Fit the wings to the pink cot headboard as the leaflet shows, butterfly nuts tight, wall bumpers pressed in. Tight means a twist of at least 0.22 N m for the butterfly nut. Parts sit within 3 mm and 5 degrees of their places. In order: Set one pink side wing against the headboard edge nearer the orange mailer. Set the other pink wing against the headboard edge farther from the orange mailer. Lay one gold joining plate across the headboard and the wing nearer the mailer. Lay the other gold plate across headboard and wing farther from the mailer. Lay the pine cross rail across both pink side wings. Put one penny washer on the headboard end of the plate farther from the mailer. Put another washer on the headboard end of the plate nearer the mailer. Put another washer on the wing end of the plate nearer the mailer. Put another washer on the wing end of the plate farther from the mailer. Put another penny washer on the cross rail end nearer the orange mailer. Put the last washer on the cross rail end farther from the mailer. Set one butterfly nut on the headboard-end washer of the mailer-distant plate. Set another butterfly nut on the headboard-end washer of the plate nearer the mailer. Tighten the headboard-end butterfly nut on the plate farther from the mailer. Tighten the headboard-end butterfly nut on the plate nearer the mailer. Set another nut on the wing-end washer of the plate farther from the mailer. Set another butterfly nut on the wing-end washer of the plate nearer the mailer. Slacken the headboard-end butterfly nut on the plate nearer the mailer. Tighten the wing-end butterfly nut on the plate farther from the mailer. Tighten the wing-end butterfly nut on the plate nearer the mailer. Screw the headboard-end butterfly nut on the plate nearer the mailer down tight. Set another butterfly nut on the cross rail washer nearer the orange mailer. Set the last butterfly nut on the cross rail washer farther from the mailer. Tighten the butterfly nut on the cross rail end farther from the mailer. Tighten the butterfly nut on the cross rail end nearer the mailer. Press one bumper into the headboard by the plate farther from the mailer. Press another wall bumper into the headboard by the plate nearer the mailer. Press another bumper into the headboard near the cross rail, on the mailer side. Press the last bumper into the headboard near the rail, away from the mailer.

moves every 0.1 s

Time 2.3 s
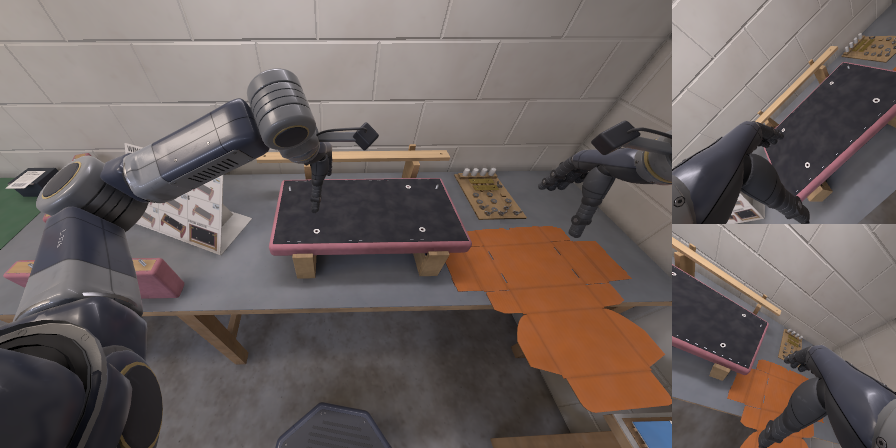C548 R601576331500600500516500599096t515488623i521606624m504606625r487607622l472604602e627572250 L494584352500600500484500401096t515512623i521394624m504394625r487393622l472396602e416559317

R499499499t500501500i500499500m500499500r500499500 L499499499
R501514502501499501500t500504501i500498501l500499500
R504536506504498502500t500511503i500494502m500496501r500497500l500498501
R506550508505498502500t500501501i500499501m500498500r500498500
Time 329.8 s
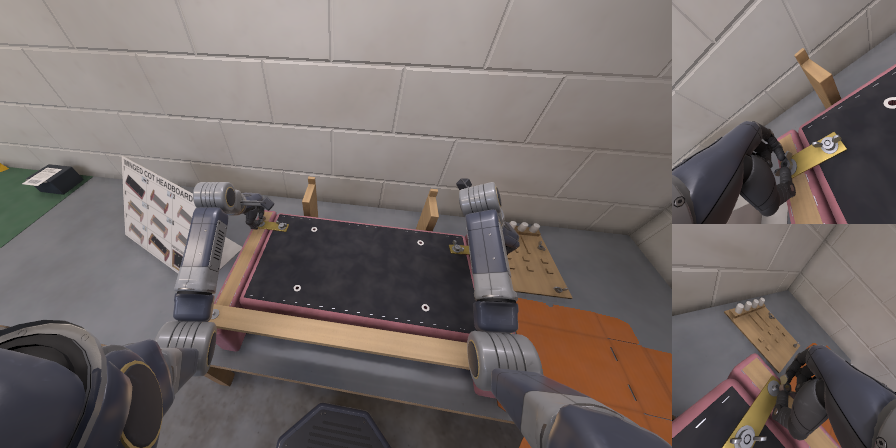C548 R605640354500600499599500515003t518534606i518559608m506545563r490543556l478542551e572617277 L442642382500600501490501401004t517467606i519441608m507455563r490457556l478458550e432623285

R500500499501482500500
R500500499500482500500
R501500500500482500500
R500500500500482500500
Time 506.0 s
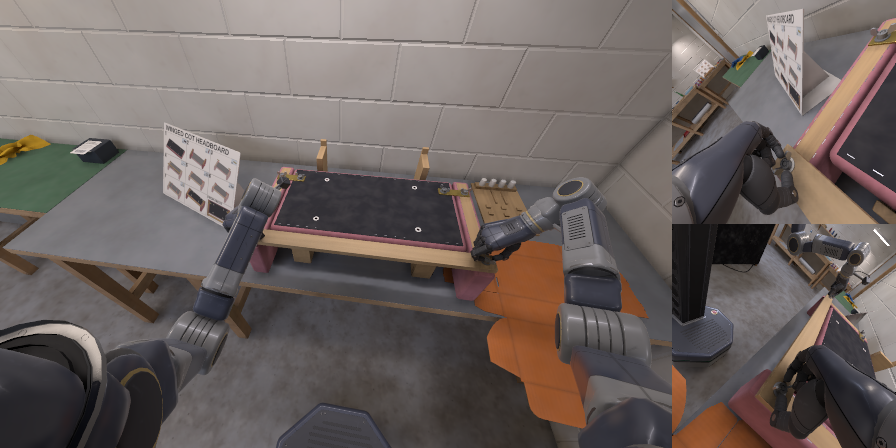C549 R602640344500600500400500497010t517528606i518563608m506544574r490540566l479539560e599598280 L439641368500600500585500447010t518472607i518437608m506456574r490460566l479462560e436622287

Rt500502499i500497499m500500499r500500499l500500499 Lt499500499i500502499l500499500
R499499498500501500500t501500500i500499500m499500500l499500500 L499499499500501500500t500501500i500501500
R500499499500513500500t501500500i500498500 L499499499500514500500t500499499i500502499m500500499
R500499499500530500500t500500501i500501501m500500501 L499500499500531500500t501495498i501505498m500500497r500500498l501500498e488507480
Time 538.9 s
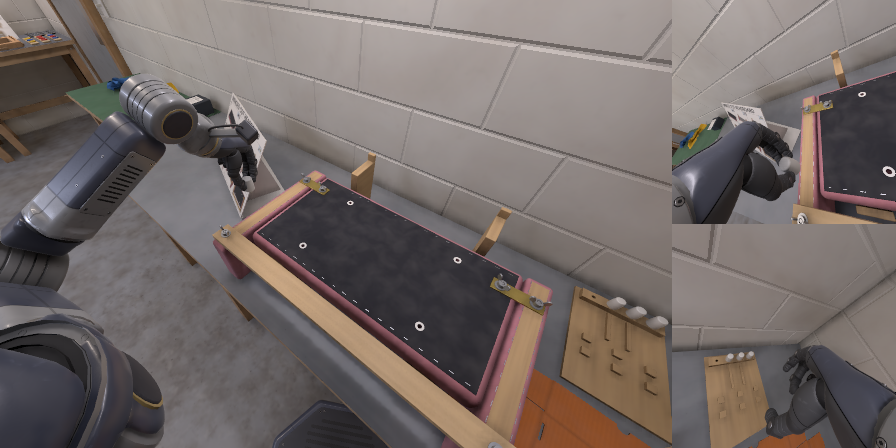C548 R656588289500600500599500510057t518505623i519594625m504560612r490540566l479539560e623588228 L451588363500600500484500401014t514468624i523438625m506441625r490457556l478458551e391572294

Rt497484500i504511499m502545513
Rt497493499i503503499m501522501
hold
hold
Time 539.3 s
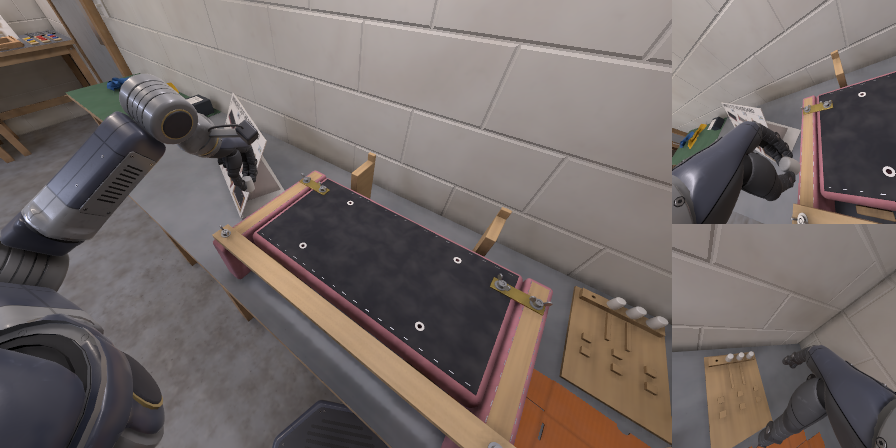C548 R656588289500600500599500510096t515488623i524602626m506606625r490540566l479539560e623588228 L451588363500600500484500401014t514468624i523438625m506441625r490457556l478458551e391572294

R508510503t500502501i500501500m500497500
R516521506t500503501i500498500m500496500
R519526507t500505501m500495500
R519526508t500506501i500497500m500495500
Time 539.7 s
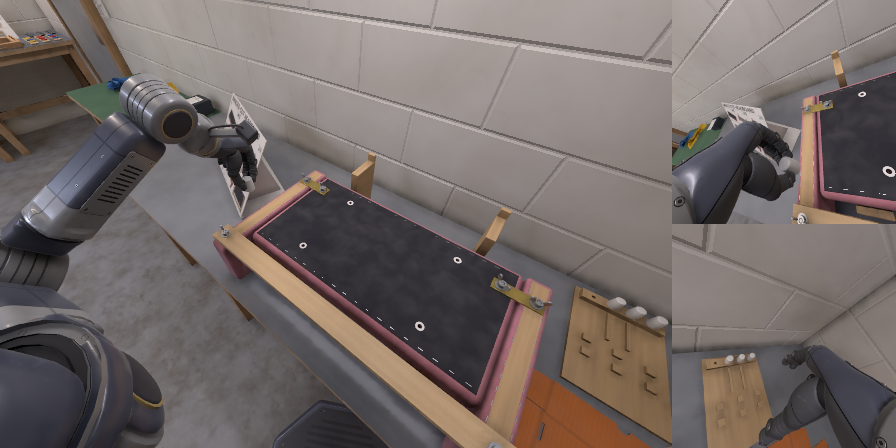C548 R660594291500600500599500510096t515490624i524600626m506603625r490540566l479539560e622591228 L451588363500600500484500401014t514468624i523438625m506441625r490457556l478458551e391572294

R519525508t500505500i500497499m500495500
R518524507t500505500i500496500m500495500e497506501
R518524507t500504500i500496500m500495500e497505501
R519524507t500505500i500495500m500495500e497505503
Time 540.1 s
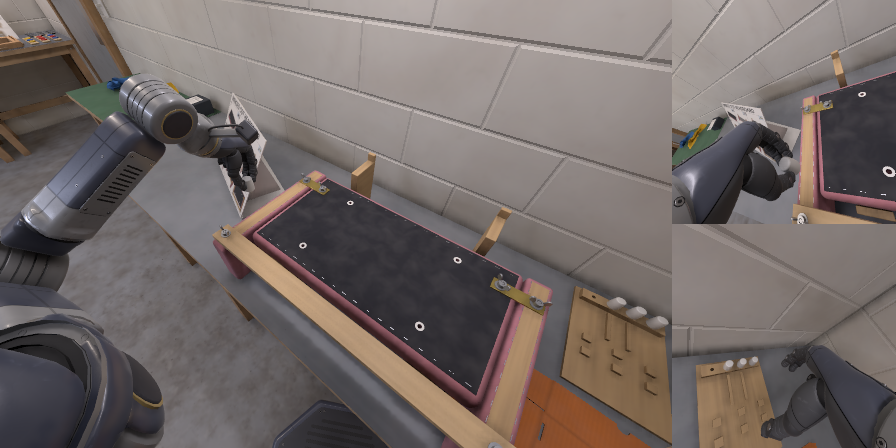C548 R670607295500600500599500510083t515498624i524595626m506596625r490540566l479539560e620595228 L451588363500600500484500401014t514468624i523438625m506441625r490457556l478458551e391572294

R518524507t500505500m500495500 Lt502485496m500505498
R518525507t500505500i500496500m501495500
R519524508t499505500i500495500m501495500
R519524507t499504500i500495500m500495500
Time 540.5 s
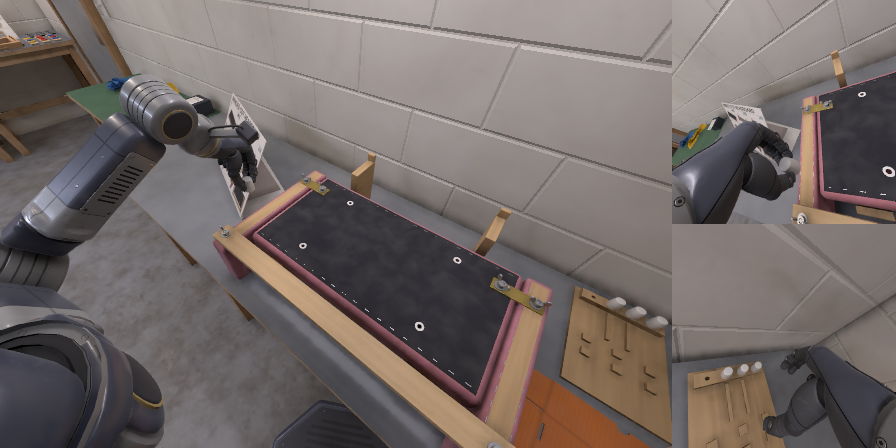C548 R679618299500600500599501511071t515504624i523590626m507590625r490540566l479539560e619597231 L451588363500600500484500401014t514468624i523438625m506441625r490457556l478458551e391572294

R518524507t500504500i500496500m500495500
R518524508t500508500i500495500m500495500
R518524507t500504500i500495500m500495500
R518524507t500507500i500492500m500495500
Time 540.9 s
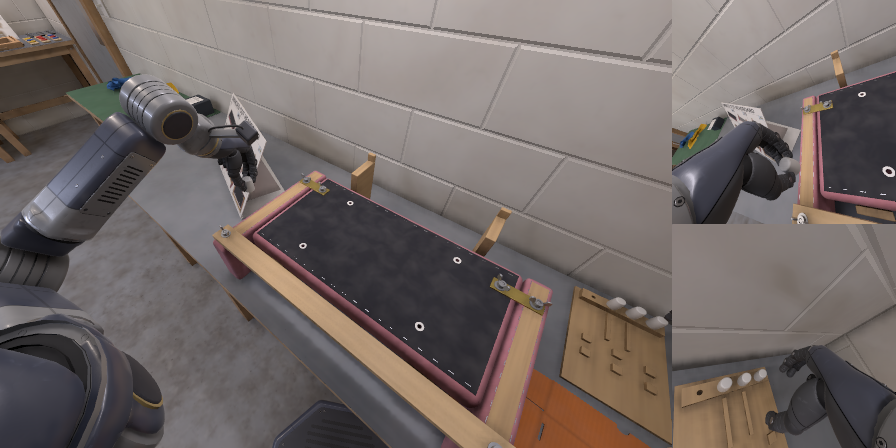C548 R688630302499600500599501511058t515511625i523583625m506584625r490540566l479539560e619598236 L451588363500600500484500401014t514468624i523438625m506441625r490457556l478458551e391572294

R518524508t500504500i500495500m500495500e502496512
R519524508t500507500i500495500m500492500
R519524507t500503500i500495500m500495500
R517521507t500503500i500495500m500495500
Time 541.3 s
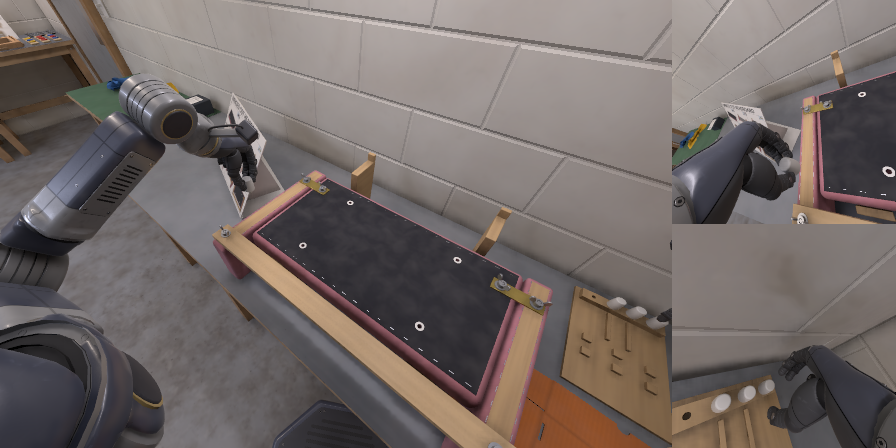C548 R696641306499600500599501510045t515516625i523577626m506576625r490540566l479539560e619595242 L451587363500600500484500401014t514468624i523438625m506441625r490457556l478458551e391572294

R509512504t500504500i500496500m500496500
R502503501t500504500
Rt500502500i500498500m500499500
Rt500507499i500495499m500496499r500500499l500500499
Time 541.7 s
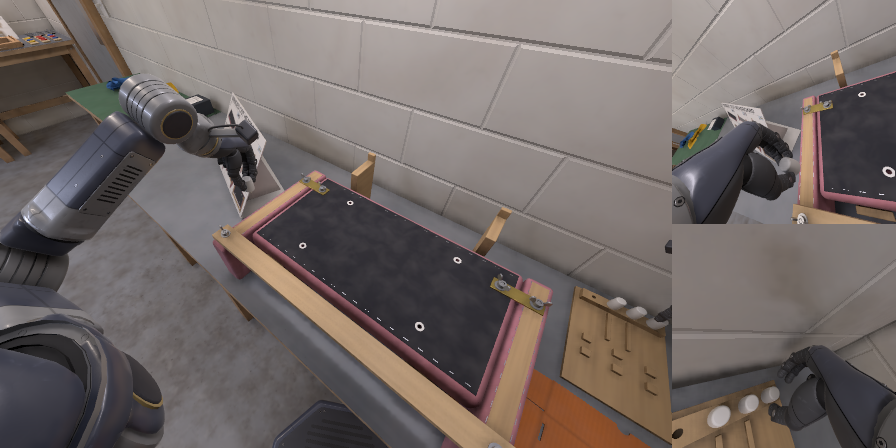C548 R699644307500600500599500511038t515520625i523573625m506572625r490540566l479539560e619594245 L451587363500600500484500401014t514468624i523438625m506441625r490457556l478458551e391572294

R499499498500499500500t500501500i500499500m500499500r500500501l499500500
Ri500501500m500501500r500500501l500500501
R499504499t500498500l500500501
R499512499m500501500
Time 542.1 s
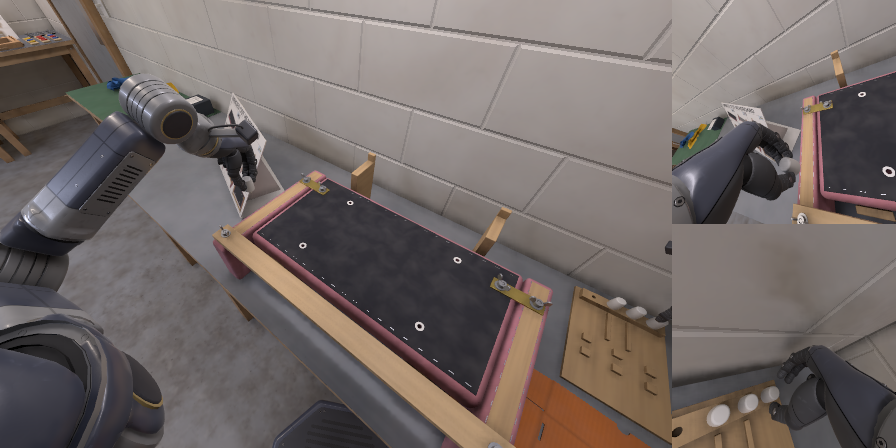C548 R699645307500600500599500511036t515521624i523572625m506572625r490540566l479539560e619595245 L451588363500600500484500401014t514468624i523438625m506441625r490457556l478458551e391572294

R500516498
R500513498
R499508499
R499505499
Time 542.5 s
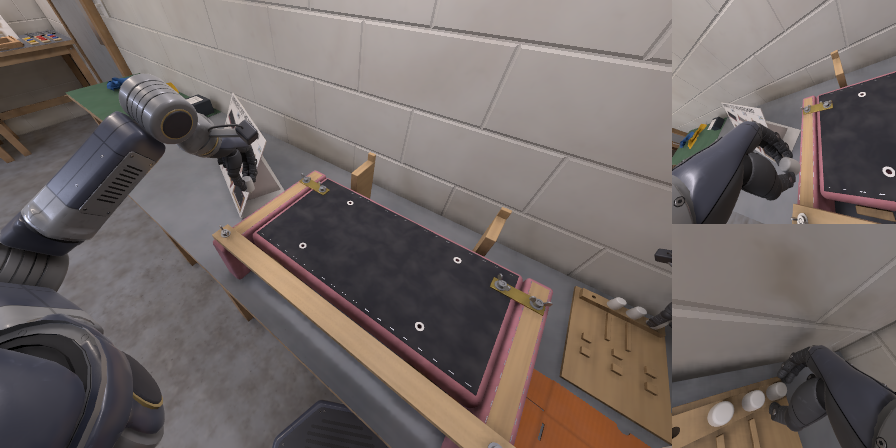C548 R699651307500600500599500511036t515521624i523572625m506572625r490540566l479539560e618596246 L451588363500600500484500401014t514468624i523438625m506441625r490457556l478458551e391572294

R499503499
hold
hold
Rt500504500i500496500m500496500
Rt500505500i500495500
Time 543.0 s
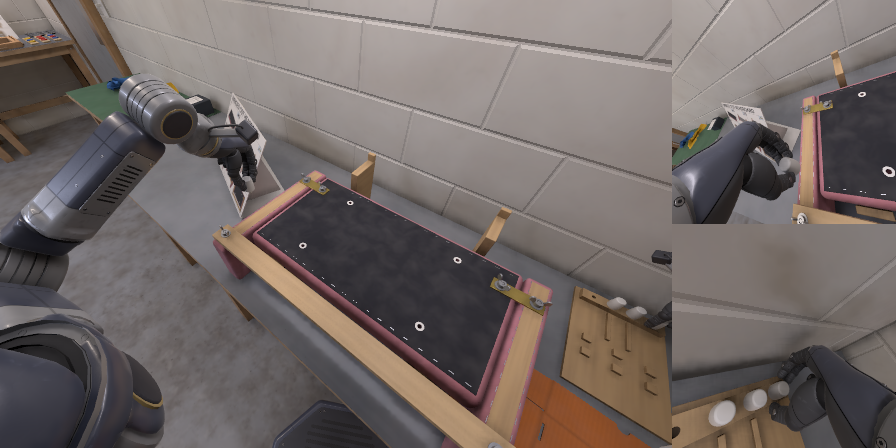C548 R699652307500600500599500511035t515522624i523572625m506572625r490540566l479539560e618597246 L451588363500600500484500401014t514468624i523438625m506441625r490457556l478458551e391572294

Rm500495500
Rt500504500i500495500m500495500
Rt500503500i500495500m500495500
Rt500503500i500495500m500495500
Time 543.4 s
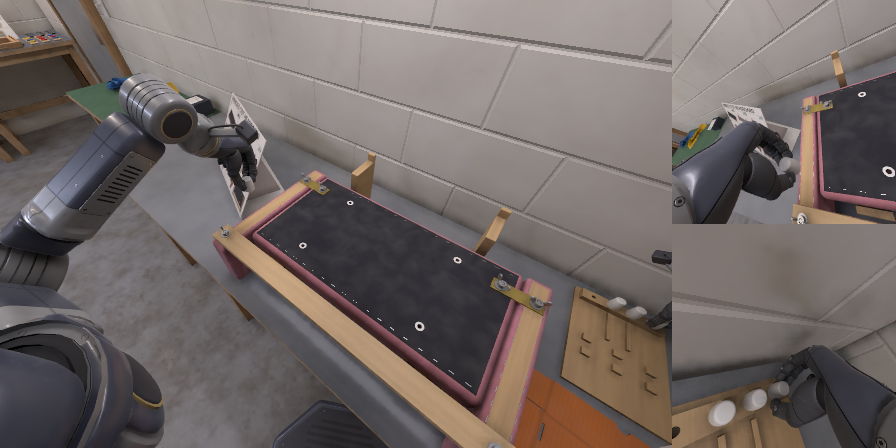C548 R699652307500600500599500511023t515527624i523565625m506565625r490540566l479539560e618597246 L451588363500600500484500401014t514468624i523438625m506441625r490457556l478458551e391572294

Rt500504500i500495500m500495500
Rt500504500i500495500m500495500
Rt500499500i500499500m500495500
Rm500495500
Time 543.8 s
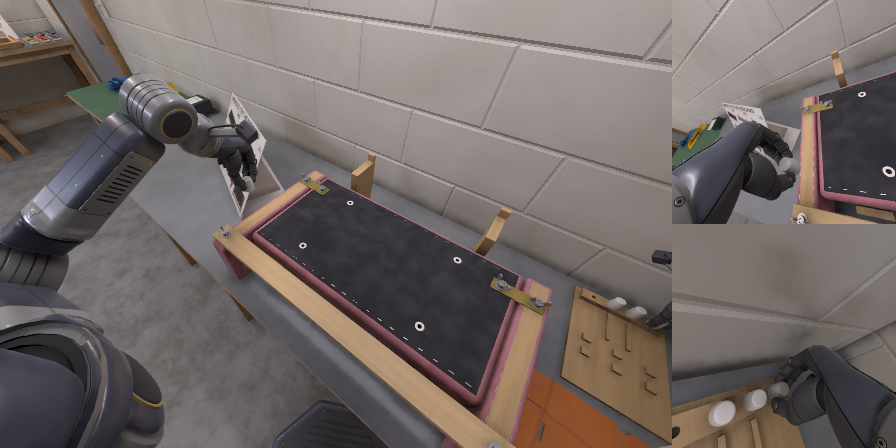C548 R699652307500600500599500511017t515528625i524562626m506560625r490540566l479539560e618597246 L451588363500600500484500401014t514468624i523438625m506441625r490457556l478458551e391572294

Rt500505499i500496499m500499499r500500499l500500499
Rt501513497i499493498m500498498r500500497l500500498
Rt501515496i499493498m500497497l501500497
Rm500495498r500500497
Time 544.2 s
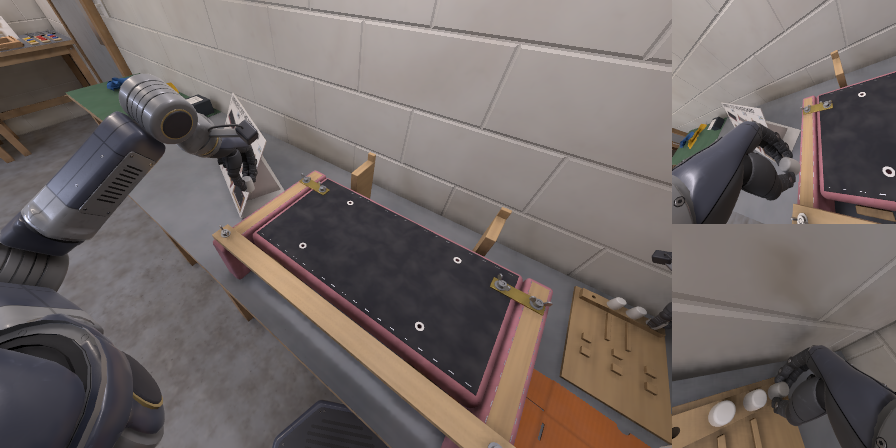C548 R699652307500600500599500511015t514530624i524561626m507560625r490540564l479539558e618597246 L451588363500600500484500401014t514468624i523438625m506441625r490457556l478458551e391572294

Ri499493498r500500497l501501497
Ri499492498r500500497
Rt502513497m499494498r500500497l500500498
Rr500500497l500500498
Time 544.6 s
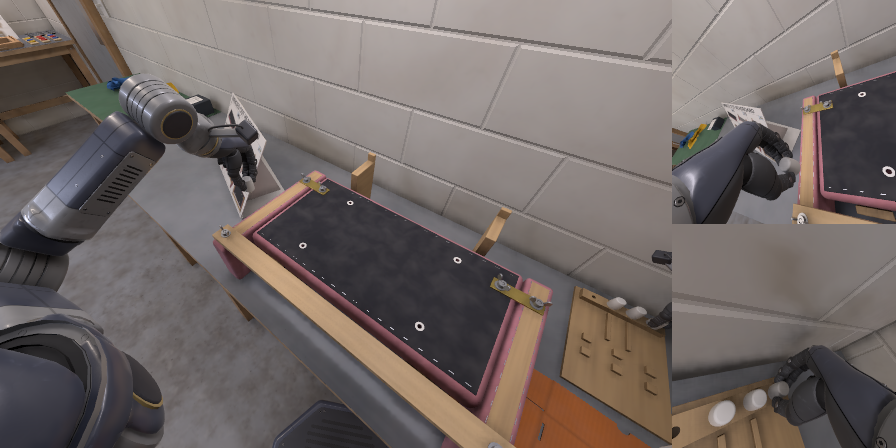C548 R699652307500600500599500511015t514530624i524561626m507559625r490540561l479540555e618597246 L451588363500600500484500401014t514468624i523438625m506441625r490457556l478458551e391572294

Ri498492497m499494497l500500498
Rt503514496i498491497r500501497l500501498
R498499499l500501498
Rt503515496m500495498
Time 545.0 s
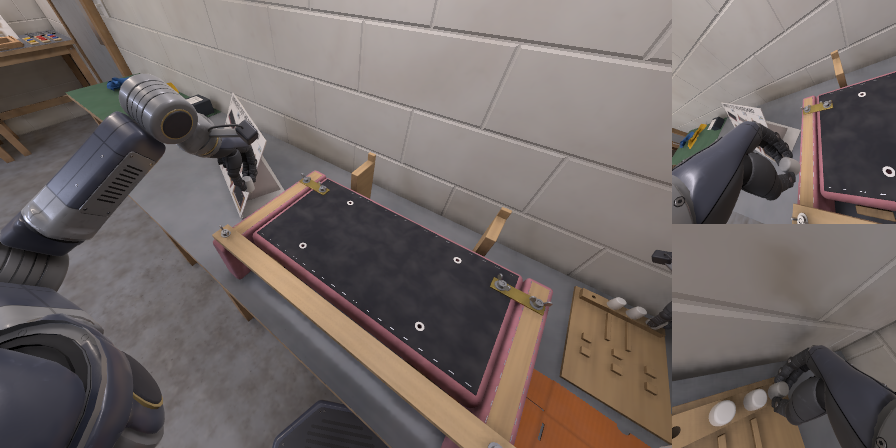C548 R699652307500600500599500511014t515530624i524561626m506559625r491541558l479541553e618597246 L451588363500600500484500401014t514468624i523438625m506441625r490457556l478458551e391572294

Rr499501499l500501498
Rt502516495
Ri498490496r499501499
R499496500m500494497r500501499 L508504502
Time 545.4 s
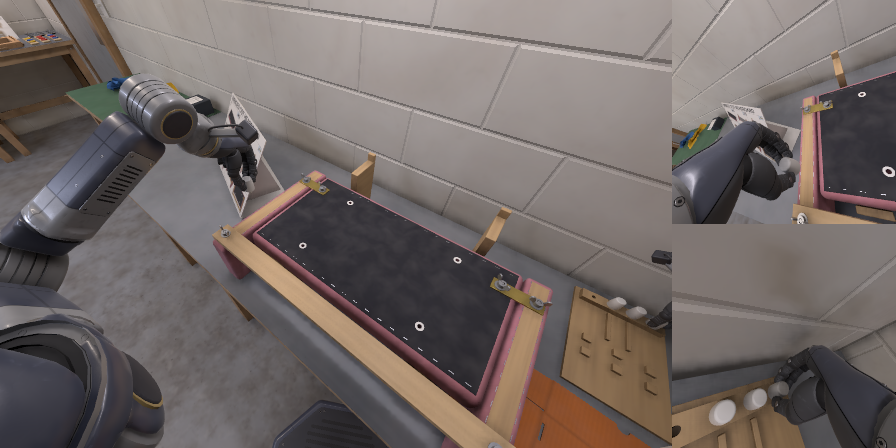C548 R699652307500600500599500511014t515531624i524561626m506559625r490542556l478541551e618597246 L451588363500600500484500401014t514468624i523438625m506441625r490457556l478458551e391572294

R499490499i498489496 L523512508
R499480500t503516495 L533518513
R499469500r500501500 L536520514
R500459499e509486495 L536519513e523502522
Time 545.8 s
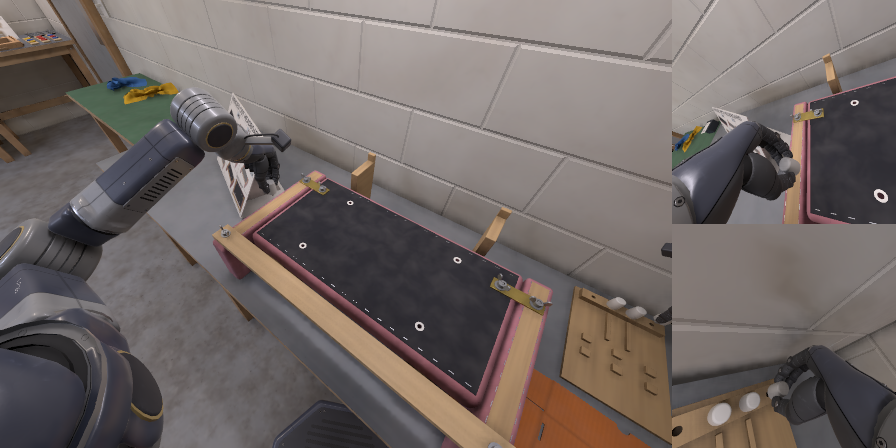C549 R699644307500600500599500511014t515531624i525561625m506559625r490543556l478542551e619595245 L464595368500600500484500401014t514468624i523438625m506441625r490457556l478458551e399574303

R500451498e510481496 L536519512e523501521
R499446498e510480499 L535518512
R498445499e509479502 L535519513
R499446499e509476504 L527515510
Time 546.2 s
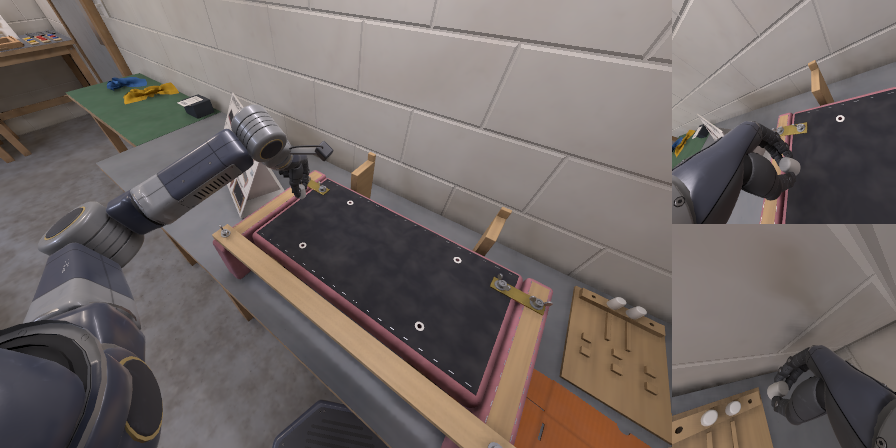C548 R699622307500600500599500511013t515531624i525561625m506558624r490543556l478542551e623587243 L481603374500600499484499401014t514468624i523438625m506441625r490457556l478458551e410575312

R499446500e509472505 L512506504
R495446501500499500500
R488447502500498500500
R477457507500495500500
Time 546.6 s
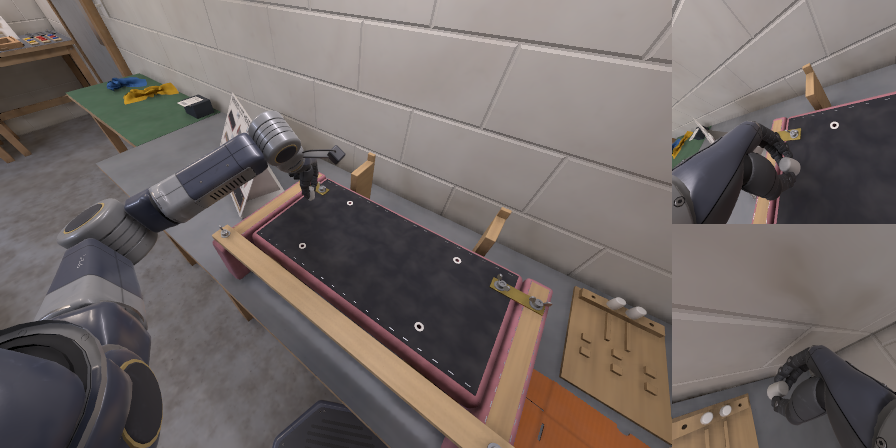C548 R697598308500600500599500513013t515531624i525561626m506558624r490543556l478542551e627576245 L484605375500600500484500401014t514468624i523438625m506441625r490457556l478458551e412576313

R464471513500491500500
R456484517500488500500e499505497
R452493518500487500500e498509498
R450499518500486501500e497511501
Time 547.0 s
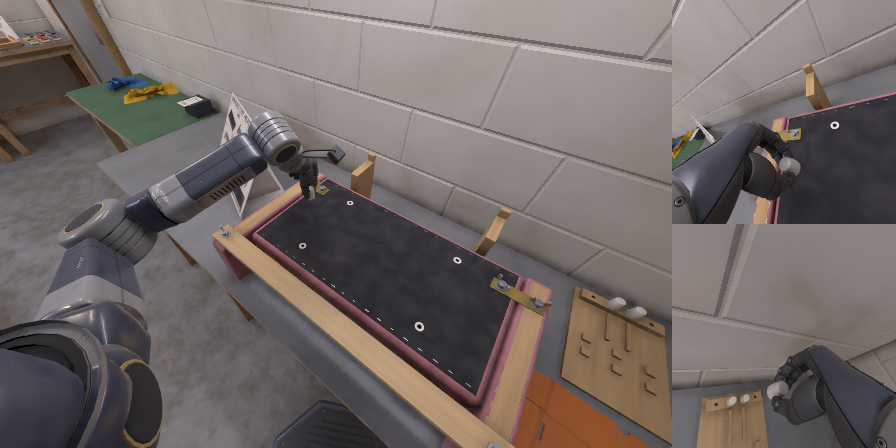C549 R679590315501600500596499529013t515531624i525561626m506558624r490543556l478542551e626577244 L484605375500600500484500401014t514468624i523438625m506441625r490457556l478458551e412576313

R449500519500486501500t503517495i497488496m500496499e497510504
R449500519500486500500e496510508
R449500520500486500500e496508509
R450500519500487501500e496505511
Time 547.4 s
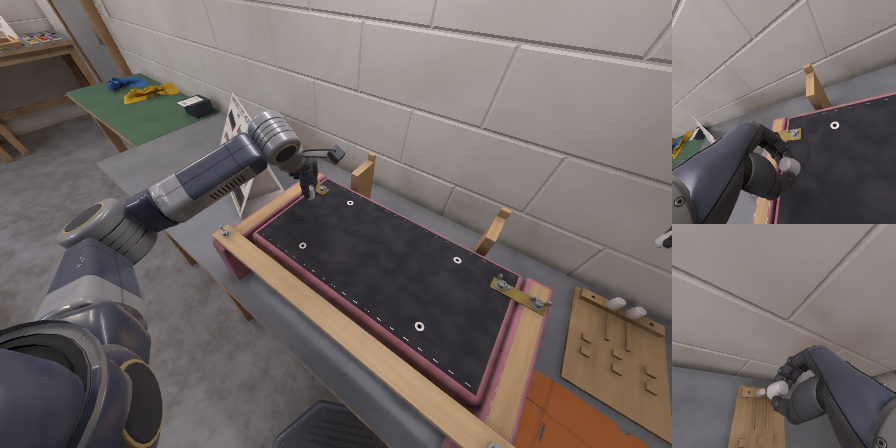C548 R660590323501600500588499547013t516531624i525561626m506558625r490543556l478542551e625582245 L484605375500600500484500401014t514468624i523438625m506441625r490457556l478458551e412576313

R450499519500487501500e496504513
R450499519500486501500e496503515
R450499519500486500500e495503517
R450499519500487500500e494502519
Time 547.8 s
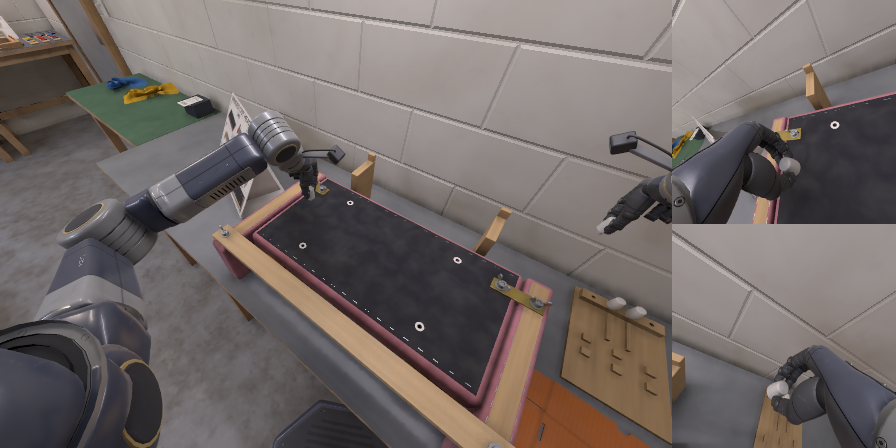C549 R635590333500600500575500566013t516531624i525561626m506558625r490543556l478542551e623584251 L484605375500600500484500401014t514468624i523438625m506441625r490457556l478458551e412576313

R451499519500487500500e494500520
R451500518500486501500e493500521
R450499518500486501500e492499523
R450499519500487500500e491498524
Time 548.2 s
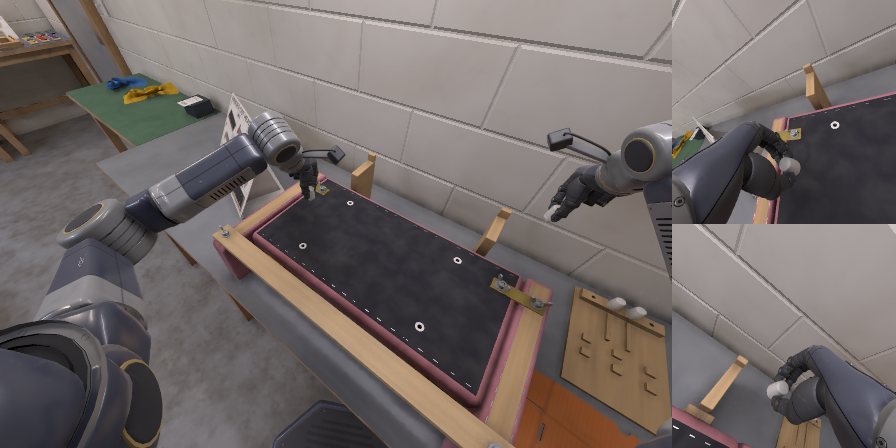C549 R613590342500600500560500580013t516531624i525561626m506558625r490543556l478542551e620584260 L484605375500600500484500401014t514468624i523438625m506441625r490457556l478458551e412576313

R450499519500487500500e490497525
R451499519500486500500e488496526
R451499518500486500500e487497525
R451499518501487501500e485496526
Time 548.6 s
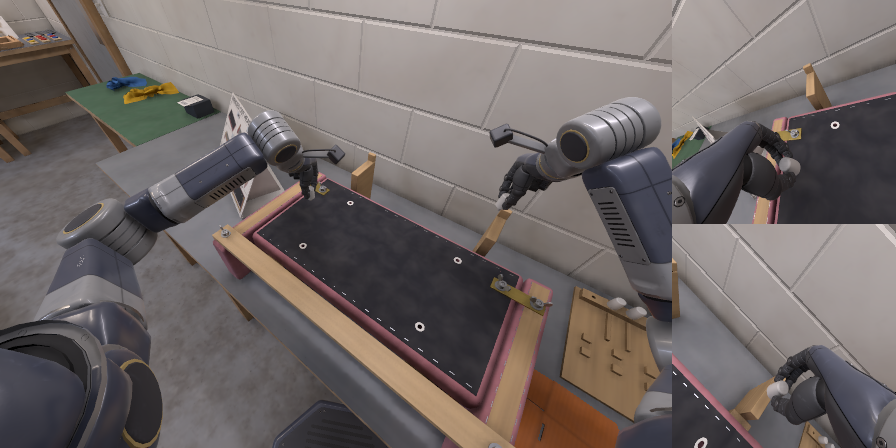C549 R591590351501600499541500591013t516531624i525561626m506558625r490543556l478542551e615582272 L484605375500600500484500401014t514468624i523438625m506441625r490457556l478458551e412576313

R451499519501487501500e483496526
R452503518500487500500e482497525
R453511517500487500500t501516494i497487495e481500522
R462523514501490500500
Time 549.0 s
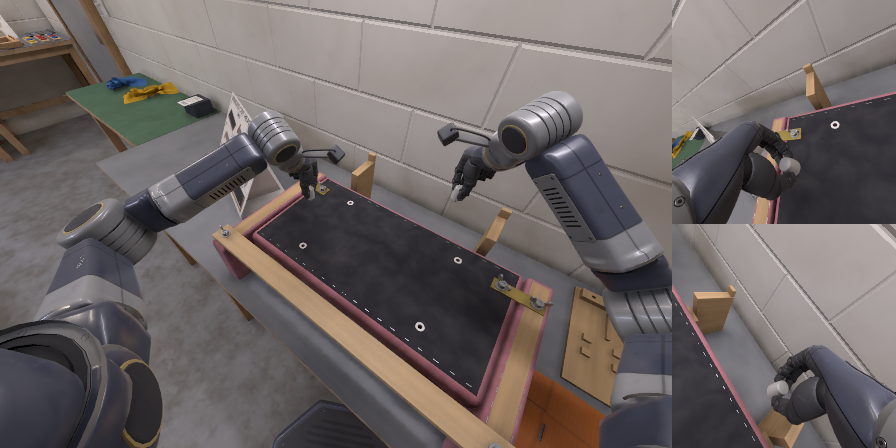C549 R569592359500600499522501598013t516531624i525561626m506558625r490543556l478542551e608581282 L484605375500600500484500401014t514468624i523438625m506441625r490457556l478458551e412576313

R476537509501493500500
R488535503
R496517500500499501500
hold
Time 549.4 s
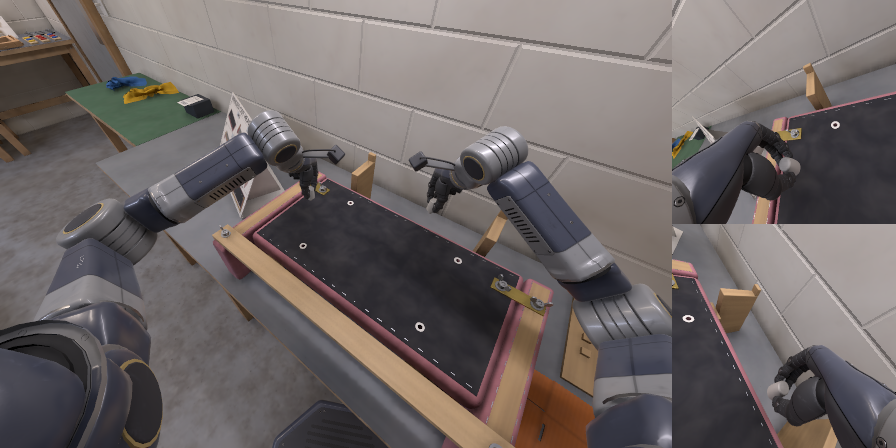C549 R562605362500600500516500599013t514531624i524561625m506558625r490543556l478542551e604588282 L484605375500600500484500401014t514468624i523438625m506441625r490457556l478458551e412576313

hold
hold
Rt504516496
hold
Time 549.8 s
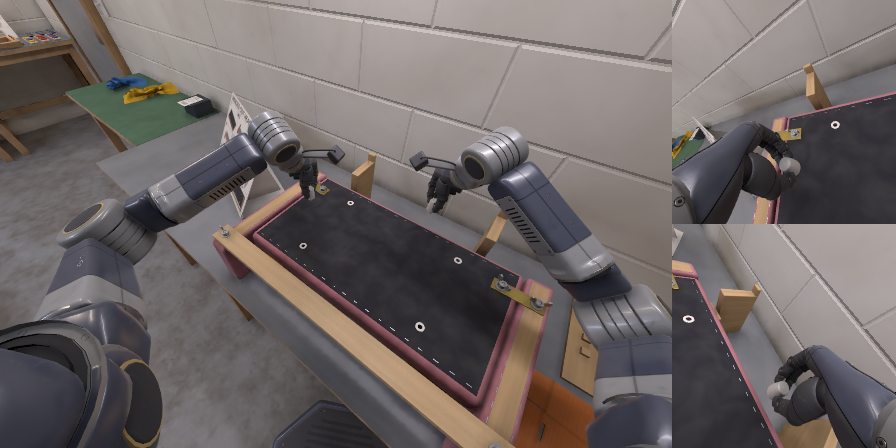C549 R562605362500600500516500599013t515531624i524561625m506558625r490543556l478542551e604588282 L484605375500600500484500401014t514468624i523438625m506441625r490457556l478458551e412576313

R501500499
hold
hold
R500499498t502517495m500497499
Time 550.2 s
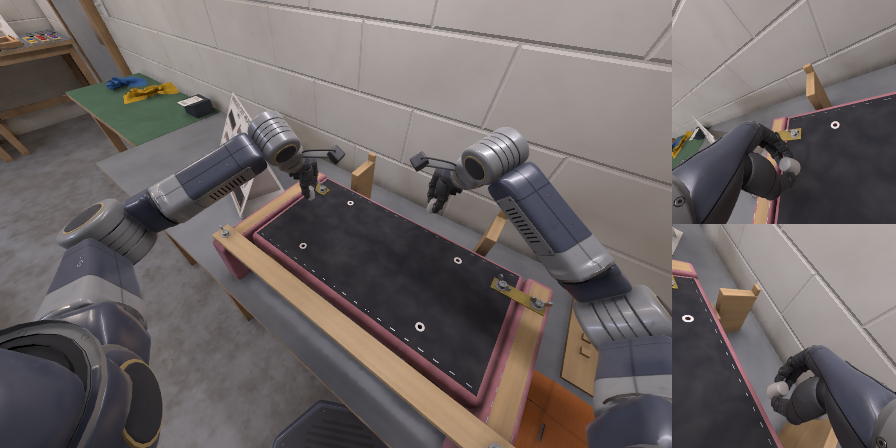C549 R563605362500600500516500599014t516530624i524561625m506558625r490543556l478542551e604588282 L484605375500600500484500401014t514468624i523438625m506441625r490457556l478458551e412576313

hold
hold
R500495499e501493500 L500495499e501496501
R500487499e501485500 L500487499e501488501
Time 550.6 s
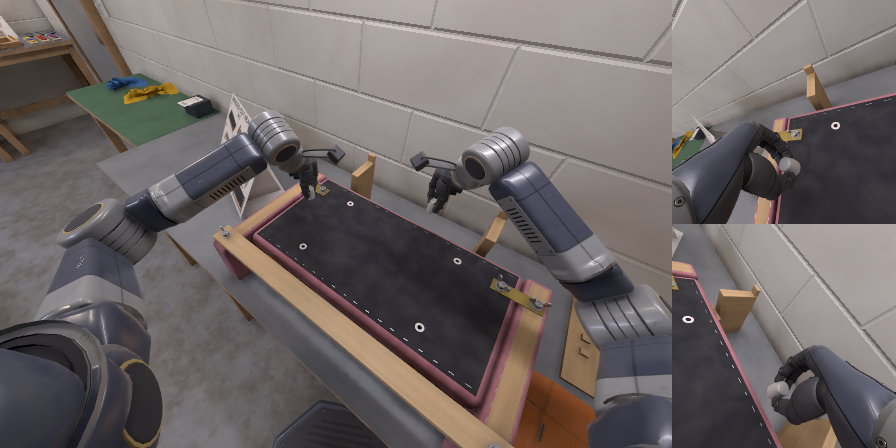C549 R563605362500600500516500599013t515531624i524561625m506558625r490543556l478542551e605588282 L484605375500600500484500401014t514468624i523438625m506441625r490457556l478458551e412576313

R500479499e500480501 L500479499e501481501
R500474498e499478502 L500475498e502478501
R500473499e499477502 L500473498e502477501
R500476499e499477502 L500475499e501477501
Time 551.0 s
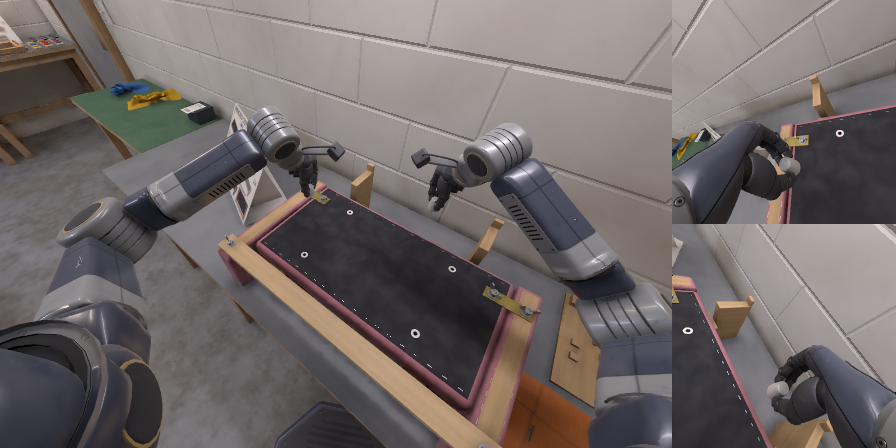C549 R563603362500600500516500599013t515531624i524561625m506558625r490543556l478542551e605588282 L484603375500600500484500401014t514468624i523438625m506441625r490457556l478458551e413576313

R500479499e500479501 L500479499e501479501
R500481499e500481500 L500482499e501482500
R500485499e499483499 L499485499e501483499
R500492498e499489498 L499492499e500489500
